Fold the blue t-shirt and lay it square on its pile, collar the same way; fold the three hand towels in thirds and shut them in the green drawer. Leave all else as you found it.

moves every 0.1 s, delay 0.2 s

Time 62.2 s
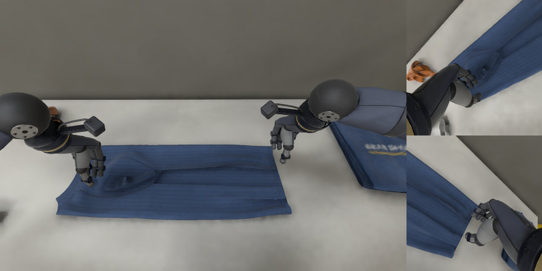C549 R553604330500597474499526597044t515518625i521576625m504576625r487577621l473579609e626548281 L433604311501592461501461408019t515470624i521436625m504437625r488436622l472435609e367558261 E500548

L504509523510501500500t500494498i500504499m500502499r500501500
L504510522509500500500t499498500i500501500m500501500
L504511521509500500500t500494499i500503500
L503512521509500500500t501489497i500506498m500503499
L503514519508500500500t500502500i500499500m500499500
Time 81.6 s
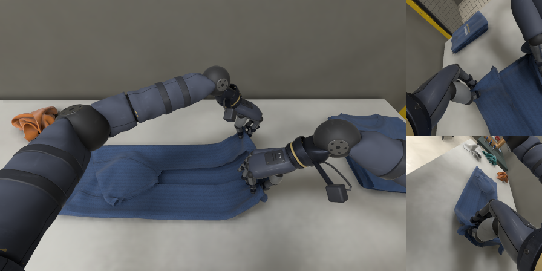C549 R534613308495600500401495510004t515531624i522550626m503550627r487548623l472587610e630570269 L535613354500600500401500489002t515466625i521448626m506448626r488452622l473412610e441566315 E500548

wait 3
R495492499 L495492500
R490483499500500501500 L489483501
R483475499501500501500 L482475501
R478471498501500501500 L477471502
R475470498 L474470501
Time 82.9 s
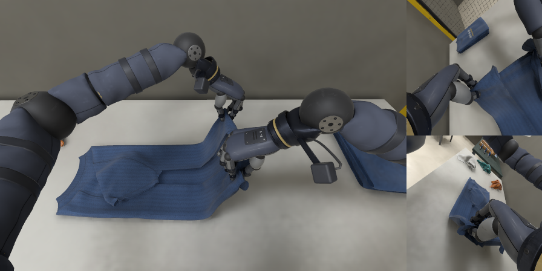C549 R517593307492600501401492510004t515531624i522550626m504551627r487548623l472587610e620568285 L517593355499600500401499490002t515466625i521448626m506448626r488452622l473412610e428558315 E500548

R465481499501500502500 L465481501500501498500
R465484499 L464484501500501499500
R465488499500500501500 L463487500500501498500
R464491499500500501500 L463491500500501498500
R462493499500500502500 L462494500500501497500
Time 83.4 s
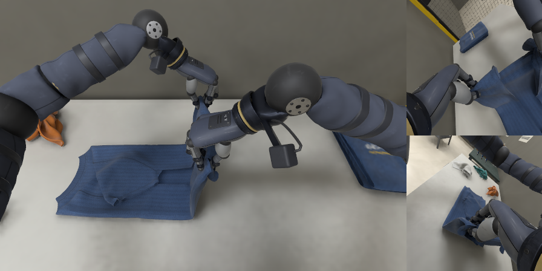C549 R497582306490599501401490510004t515531624i522550626m504551627r487548623l472587610e601564304 L497582355503600500400503492002t515466625i521448626m506448626r488452622l473412610e410555309 E500548

R461495499500500502500 L461495500500501497500e474503485
R462497499500500502500 L460496501500501497500e474500484
R462497499 L461498500500501497500
R462500499501500502500 L461501500500501496500
R462503500 L461503500500501496500
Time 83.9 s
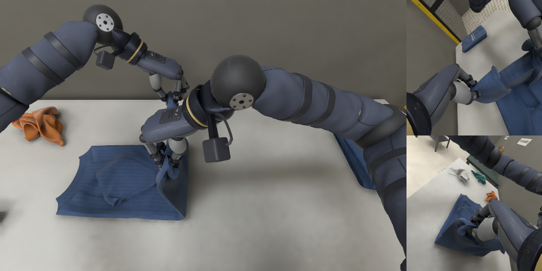C549 R478579306488599501401488509004t515531624i522551626m504551627r487548623l472587610e585562312 L478579355509600501401509493002t515466625i521448626m506448626r488452622l473412610e399556303 E500548

R462507500500500502500e467499506 L460507500500501496500
R462509499 L461510500500501496500
R464511499 L462512500500501495500t505459479
R465513500501500502500 L463513500500501495500
R466515500 L465515501500500496500
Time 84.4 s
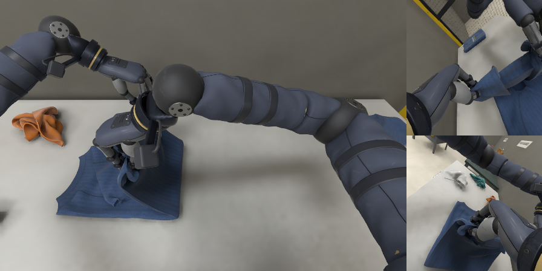C549 R457582306486599501401486509004t515532624i522551626m504551627r487548623l472587610e565562316 L457582354517599501402517495002t515466625i521448626m506448626r488452622l473412610e387560293 E500548

R467518500500501502500 L466517501500500497500m499513493
R468520500e476499499 L467519500500500497500e490505486
R469523499500500502500e479488500 L468522499500500496500e491505487
R470525500e479486499 L469525499500500496500e493507488
R472527500e478496497 L470527500500500497500i497526487
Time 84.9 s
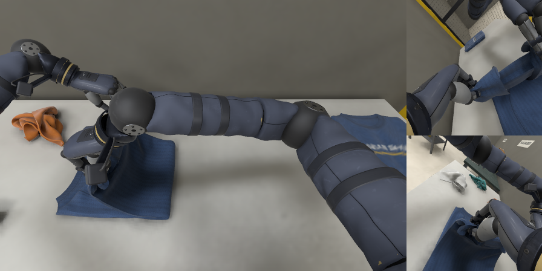C549 R439591305484599501402484510004t515532624i522551626m504551627r487549623l472587610e549564316 L438591354524597501403524495002t515465625i521447626m501449626r488452622l473412610e380564284 E500548

R473528500501500502500e479507495 L473527500500500497500
R475529501e479514493 L474527500500500496500
R476529500500500502500 L476528500500500497500
R477530500 L478528500500500497500
R479532500500500502500 L479529500500500497500
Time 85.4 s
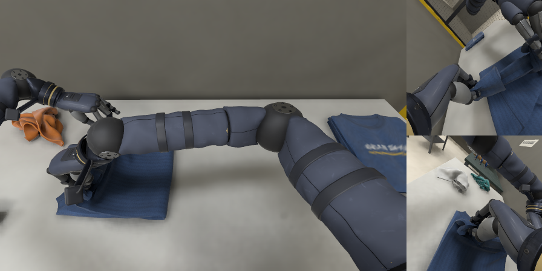C549 R422608305481598502402481509004t515532624i522551626m504551627r487549623l472587610e534565313 L421608354532595501405532495002t515465625i522447626m501449626r488452622l473412610e378570278 E500548

R481532500e484532485 L481529500500500497500
R485527500e487528486 L486524500500500498500
R490519500501500501500 L491516500500500499500
R496510500 L496508499
hold
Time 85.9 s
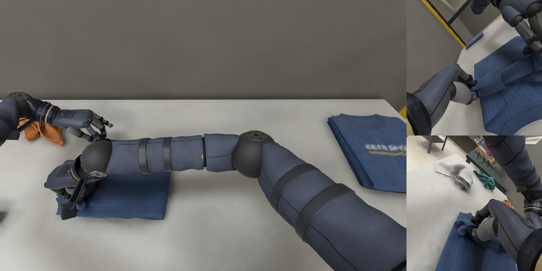C549 R413622305480598502402480509004t515532624i522551626m504551627r487549623l472587610e527576307 L413621354537593501407537495002t515465625i522447626m501448626r488452622l473412610e380575279 E500548

hold
hold
hold
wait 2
R500503499t504536484i497480490m501489493r500501499l500501500 L500504501501500502500t505464482i497522490m503509495r499498500
R500506499499501501500t502517494i499498498m500504498r499513502l500498500 L499508501501500504500t502484493i499504497m502497498r499490501l500505501
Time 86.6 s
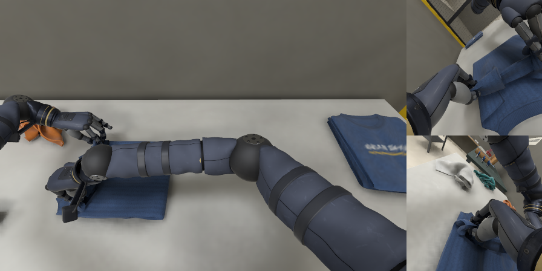C549 R412623305479598502403479509004t515532624i522551626m504551627r487549623l472587610e526577306 L412622354537593501407537496002t515465625i522447626m501448626r488452622l473412610e381576280 E500548

R500505499t501494499i500519501m499522501r498524501l502488500 L498508500500500507500t500508499i499484500m501482500r498480500l500508501
R500503500t500485500i499524499m499521499r499522499l502489500 L497506500500500509500t500518500i499479500m500478500r499473501l501509500
R499501500t500481501i499522498m499518498r501517497l501495499 L497503500500500510500t500522501i499480499m502481500r500484500l500503499
R499500500500500501500i499512499r501507498l500501499 L496502500499500510500t500514500i500487498r502494499
R499500500t500496500i500503499m500503499r502504499 L494502500499500510500t500504500i500495499r501496499l500500499
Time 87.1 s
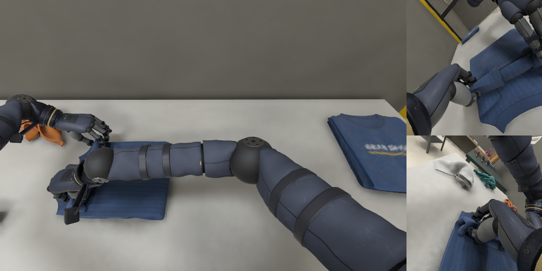C549 R412625305479598502403479510032t515524624i521570626m504571627r486571623l473577610e525579305 L410626354526597502403526496030t515475624i521431626m502429626r486430623l472421610e380575279 E500548

R499500501501500501500i500499500r501501500 L493501500500500509500i500499500m500499500
R498499500501500501500 L489501500500499509500m500501500
R498498500500500502500t500501500 L485501499499499510500t500499500e497492499
R499495500500500502500 L480501499499498510500e496490499
R500493500500500502500 L477501500500498509500
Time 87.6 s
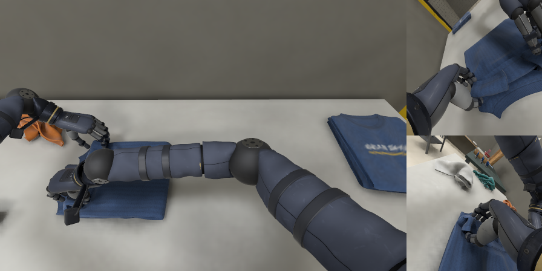C549 R411625305477597502403477510045t515517624i521576625m504576625r487577621l473579609e525579305 L406627354510600501401510495045t515483624i521423625m504423625r487424622l472421609e379573279 E500548

R500490500500501502500 L477501500500498508500
R501488500500502501500 L480500499499498507500
R506483500500502500500 L482499499499498506500
R510479500500503500500 L483499498500498505500
R513478500500504500500 L488498497500499504500
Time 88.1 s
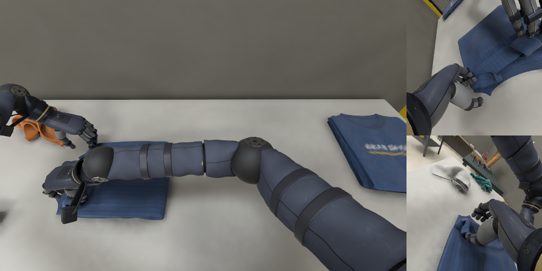C549 R411621305474597502404474511044t515517624i521576625m504576625r487577621l473579609e527579306 L394627354493600499401493491044t515483624i521424625m504424625r487423622l472421609e378569279 E500548

R515479499500504500500 L492498497500499503500
R515481499500505499500 L496496497500498501500
R515485500499506498500 L498494497500497500500
R516486500499506497500e509489506 L500491497500497499500
R517487501499506497500e511480509 L500487497500498498500
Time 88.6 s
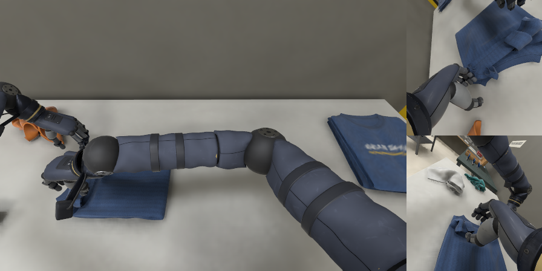C549 R418610305475597505405474518044t515517624i521576625m504576625r487577621l473579609e533576309 L387626352487599499402487488044t515483624i521424625m504424625r487423622l472421609e376567277 E500548

R519488501499506497500e510478509 L500483497500498498500
R520489501499506497500e512484507 L500481497500497498500
R521489500499506497500e511489505 L500478497501497498500
R522489501499506497500e513489505 L500476496501498498500
R523491501499506496500e515484506 L501474496500498498500
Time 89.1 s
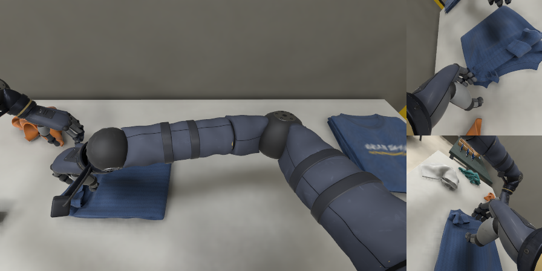C549 R428603306480598506407479530044t515517624i521576625m504576625r487577621l473579609e539568313 L387619351490599498402490483044t515483624i521424625m504424625r487423622l472421609e374565274 E500548

R524493501499506497500e516479506 L500473497500497499500
R520496501499505498500e513484504 L500477498500498499500
R514497500499503498500 L500484497500499499500
R507499500 L500491499
L499497500
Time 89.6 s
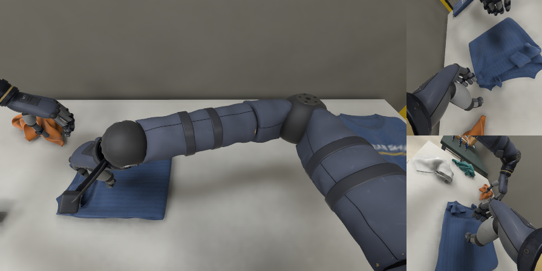C548 R440599306485599506410484541044t515517624i521576625m504576625r487577621l473579609e547560316 L387605349493600499403493479044t515483624i521424625m504424625r487423622l472421609e371561271 E500548

hold
hold
R508499501500502499500 L505500496t500496500i500504500m500504500r500505500l500505500
R516498502500505499500 L509500493500499499500t500488500i500512500m500512500r500513500l500513500
R524498503499507499500 L512500490t500488500i500512500m500512500r500513500
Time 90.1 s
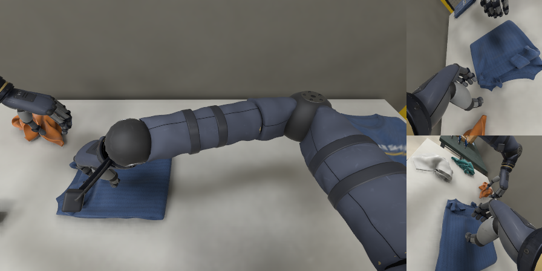C549 R442598306487599505410486542044t515517624i521576625m504576625r487577621l473579609e549559316 L387603349493600499403493478044t515483624i521424625m504424625r487423622l472421609e371560270 E500548

R530498504499508499500 L515500487500499498500t500489500i500512500m500512500r500511499l500511500
R532497504499508498500 L517501485500498498500t500496500i500506500m500505500l500505500
R532497504499509498500 L517502484500498498500t500497500i500504500m500504500l500504500
R531497505499509498500e522495499 L517502484500499498500i500501500m500501500
R530497505499509498500e523492499 L517503484500499498500t500495498i500504499m500502499
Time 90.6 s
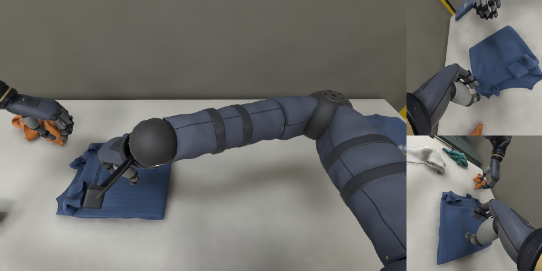C549 R457597309490599506417489554044t515517624i521576625m504576625r487577621l473579609e561558317 L395603342496600499403496476015t515469625i521439626m504439625r487439621l472437609e367559262 E500548

R530497505499509498500 L517503483500499498500t500497500i500501500m500501500
R530498504499509498500 L518503482500499498500t500496499i500503499m500502499
R529498504499509498500 L519504482500499498500t501492498i500504499m500502499
R528497505499510498500 L519504481501499498500t500501500i500499500m500499500
R528497505498511498500 L520505479501499497500
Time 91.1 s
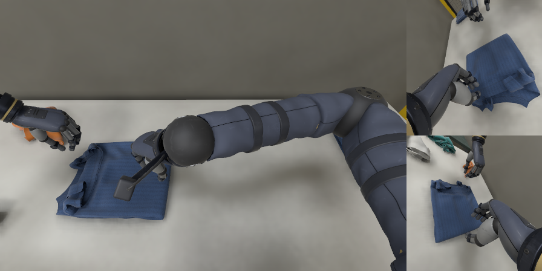C549 R474596311494600505427492568044t515517624i521576625m504576625r487577621l473579609e574556316 L405605333499600499403499474007t515465624i521442625m504442625r487439621l472438609e365557253 E500548

R527497505498512498500 L523507476
R527497505498512498500 L524509475500500497500
R527496505498512499500 L524510475501500497500
R527496505498512499500e516493494 L523511475501500497500
R526497505499512498500 L521512476
